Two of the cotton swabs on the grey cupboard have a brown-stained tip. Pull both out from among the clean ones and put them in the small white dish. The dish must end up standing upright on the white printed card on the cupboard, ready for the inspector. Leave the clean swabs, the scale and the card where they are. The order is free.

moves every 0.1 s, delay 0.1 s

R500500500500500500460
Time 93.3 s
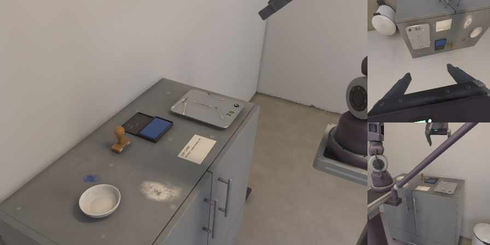C536 R550571480432569525460495408110e589502407

R495503496500499500460
R489508490501499500460
R480514483503496499460
R472519477506491499460
R465523471510483498460
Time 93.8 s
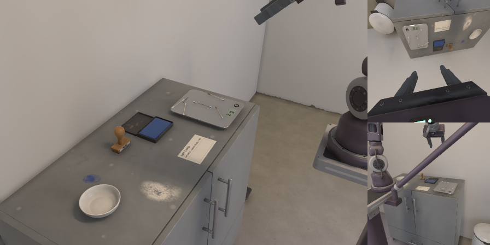C536 R544575476431569525464497407070e589502404

R463525468514476498460
R462526466517472497470
R463525467518471497500
R463525467518470497500
R463526467518469496500
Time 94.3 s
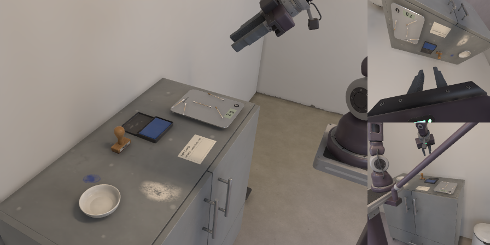C536 R525588459427567512506525403030e586502406

R463527467518469496500
R463526467518469497500
R464526467518470497500
R464526467518470497500
R464526468518469497500
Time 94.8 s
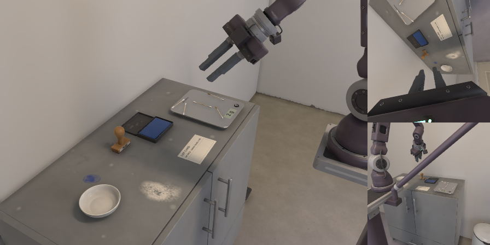C536 R506602443430571495555550433026e577505415

R464526468518469497500
R464526468518470497500
R464526468519470498500
R464527469519470498500
R464527470518470497500
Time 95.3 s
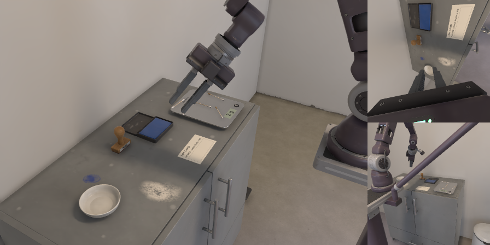C536 R488615426440578484580559488026e561511421

R464527470518470497500
R464529471519470497500
R464532472518471498500
R464535473517473498500
R465536476514479498500
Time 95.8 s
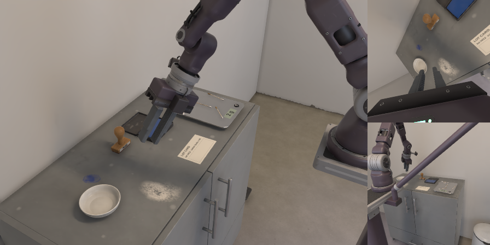C536 R471631411454587481573549547026e538522413

R467537478510486499500
R472535484505493500500
R478532488502497500500
R483526493
R488520496
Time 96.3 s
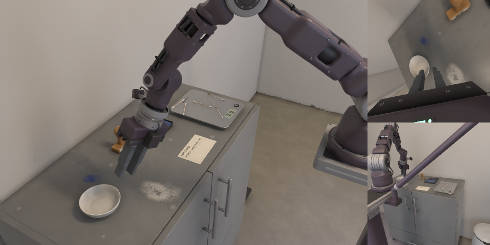C536 R457648402459590484564541566026e521538403

R493513498
R496506499
hold
hold
R500501500
R497508499
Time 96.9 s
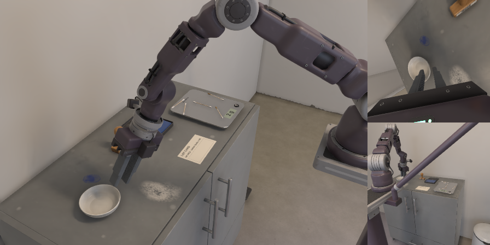C536 R454653401459590484564541565026e517544402

R494515499
R491518498
R492518497
R493515497
R495511498
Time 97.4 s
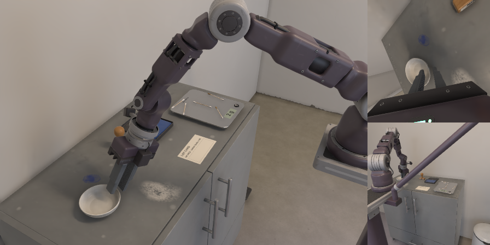C536 R451660400459590484564541565026e514550402

R497506499
hold
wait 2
R500500500500500500493
hold
hold
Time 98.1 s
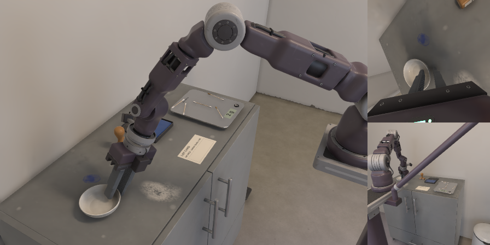C536 R450663400459590484564541565026e513553401

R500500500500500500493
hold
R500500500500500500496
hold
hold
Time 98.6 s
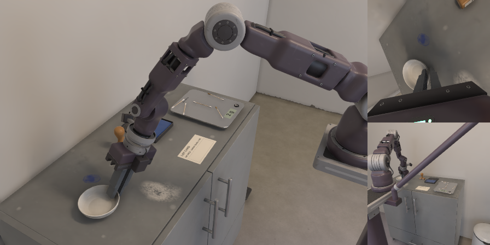C536 R450663400458590484564541565011e513553401

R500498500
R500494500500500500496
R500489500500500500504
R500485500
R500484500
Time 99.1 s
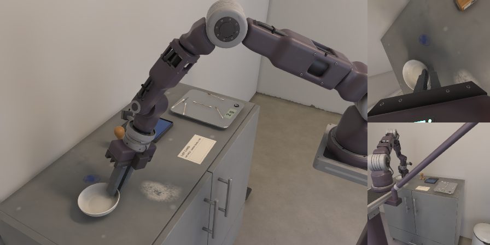C536 R450660400459590484564541565011e513551401

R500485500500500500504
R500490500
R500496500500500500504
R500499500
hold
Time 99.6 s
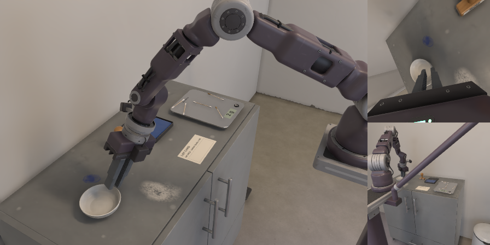C536 R450655400459590484564541565015e515547400

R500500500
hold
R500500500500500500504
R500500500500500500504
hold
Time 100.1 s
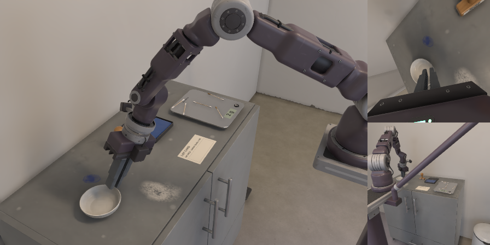C536 R450654400459590484564541565007e515547400

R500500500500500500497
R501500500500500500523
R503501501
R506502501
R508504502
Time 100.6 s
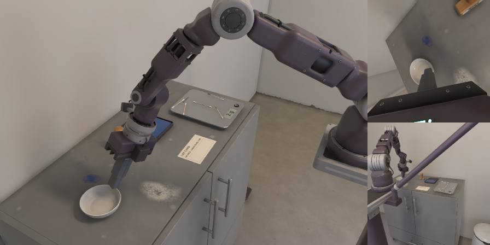C536 R451655400459590484564541565005e515547400

R508506502
R503509500
R498511499
R495512498
R494511498
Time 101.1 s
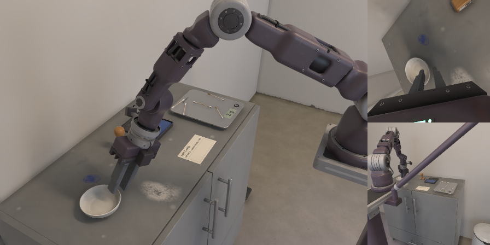C536 R452659400459590484564541565025e515548402

R495509498
R497507499
hold
hold
hold
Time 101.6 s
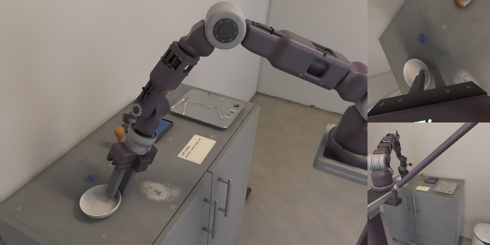C536 R451662400459590484564541565025e513552401

R500500500500500500474
hold
hold
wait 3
R500498500
R500494500
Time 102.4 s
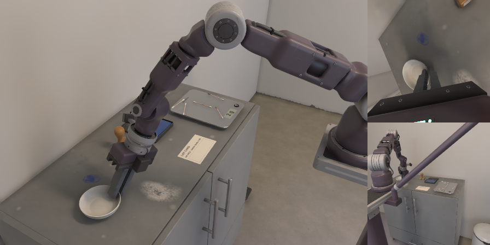C536 R451662400459590484564541565010e513552401

R500489499
R500485499
R500484500
R500485500
R499489500
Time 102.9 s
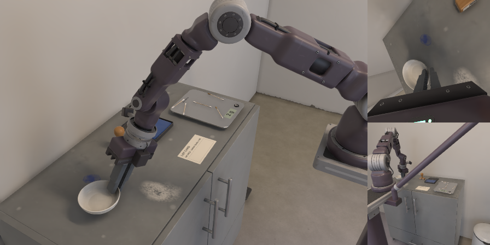C536 R451657400459590484564541565010e515548400

hold
hold
hold
R506495505
R512490511
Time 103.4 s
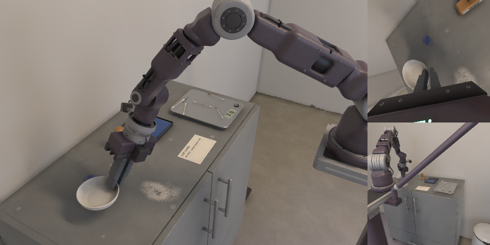C536 R451654400459590484564541565010e515547399

R521490521
R529494528
R538498536
R543499540500499500500
R546500543
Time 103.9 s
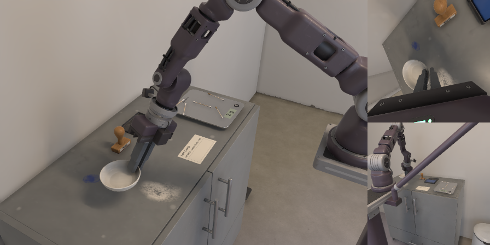C536 R465651413458589484563541565010e522539412

R547500543
R547500544500499499500
R546501544
R546501544
R546500543500499500500
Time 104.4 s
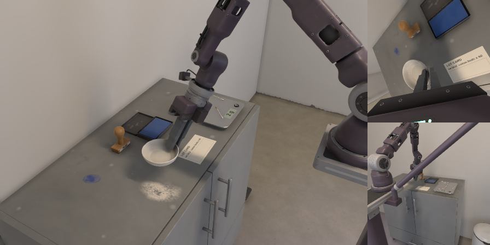C536 R488651435458589484562541566010e539535438

R544501541
R540504538
R534511532
R527517525
R517521516
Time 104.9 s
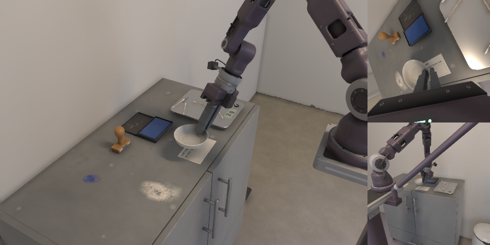C536 R508654454458589483562542567010e557536455

R509521509
R503517504
R501511501500500500514
R500506500
hold
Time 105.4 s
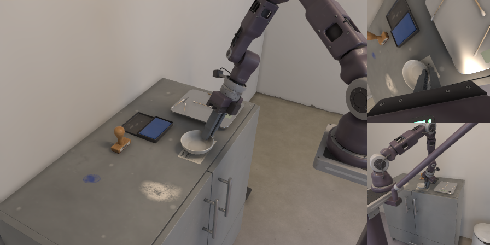C536 R512662457459589483562541567010e560544462

hold
hold
hold
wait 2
R504493502
R507485505
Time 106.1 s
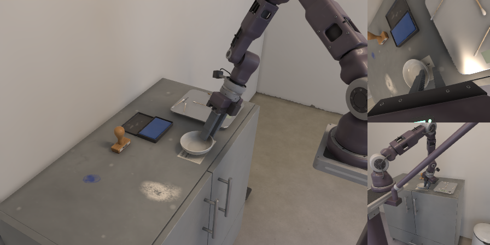C536 R512662457459589483562541567024e560545462

R511478513
R512475522502500499500
R511479537507500498500
R509486551513500497490
R507492560517500497500
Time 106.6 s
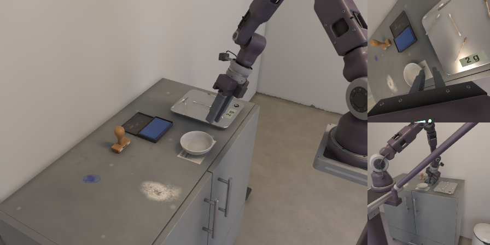C536 R517652469460591489562536569024e565536458

R505494563518500496500
R505495564519500496500
R505496562518500497500
R504496556517500497500
R503497549514500497500
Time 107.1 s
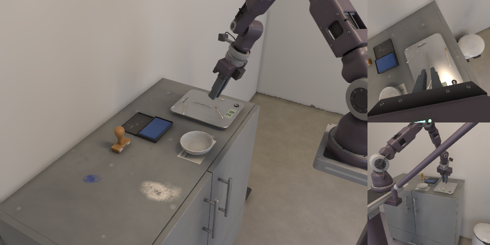C536 R521649500465593516563511577014e561536457

R503498541510500498500
R502501533
R501504524
R501506516
R501504508
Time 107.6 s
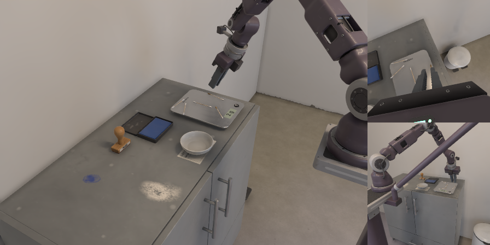C536 R522649517468591525563501577014e559542460

R500502503501500500500
hold
hold
hold
R500507500500501500500
R501514499500502500500
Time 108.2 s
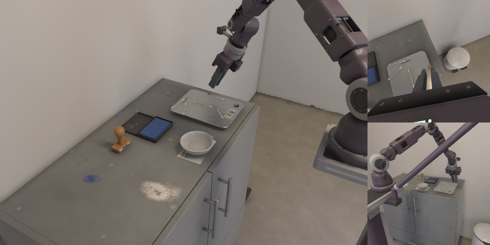C536 R522650518468591526563500577014e559544461

R501518499500502500500
R501518500500502500500
R500515500
R500512500
R500509500
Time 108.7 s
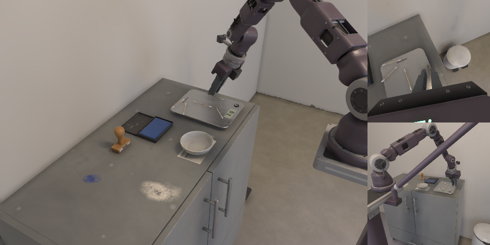C536 R522658518469591527565500576014e557549463

R500507500
hold
hold
R500501500500500500486
hold
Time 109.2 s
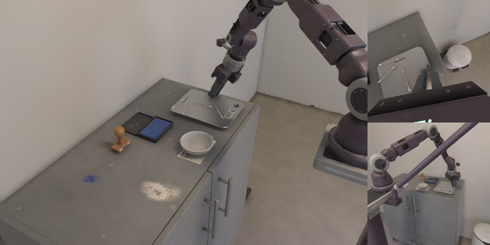C536 R522660518468591527566500576014e557551464

hold
hold
R500500500
R500494500
R500487500
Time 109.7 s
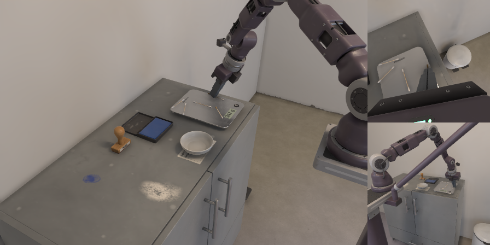C536 R522660518469591527566500576001e557551464

R500482500
R500482499
R499488500
hold
hold
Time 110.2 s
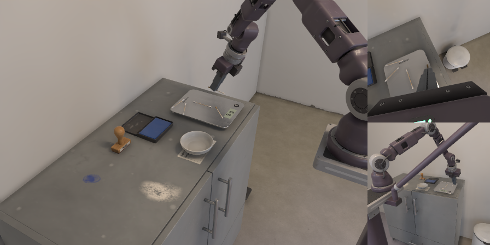C536 R522653518468591527566500575001e558546462

hold
R499493494
R496486486
R492487474
R488493462500499500500
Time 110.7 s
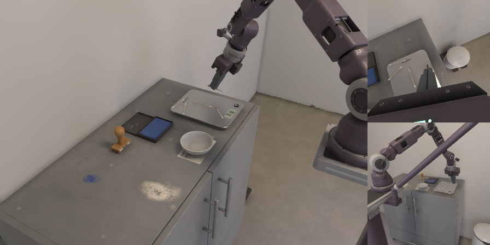C536 R521650516468591527566500576001e557543459

R486497453500498500500
R485499450500497500500
R484500448500497500500
R484501447499497500500
R484501446499497500500
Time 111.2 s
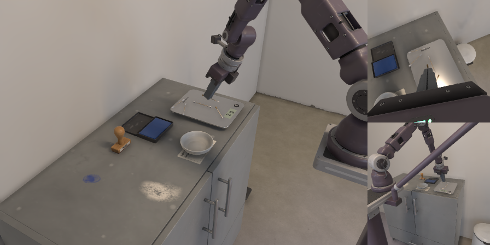C536 R514648493467591527563499578001e550534448

R484500448499497500500
R484500447499496500500
R484501447
R484502449499497500500
R485505453
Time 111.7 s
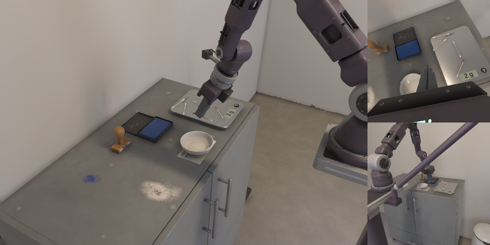C536 R506648466466591525559500581001e540529433

R489513463e483508485
R493522474500499500500e483516498
R496525486e485520508
R498523494
R499517499
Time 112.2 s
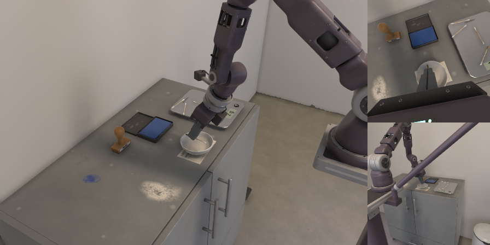C536 R501656449466591525557500582001e531534426

R500512500499500500513
R500506500
R500503500500500500500
hold
hold
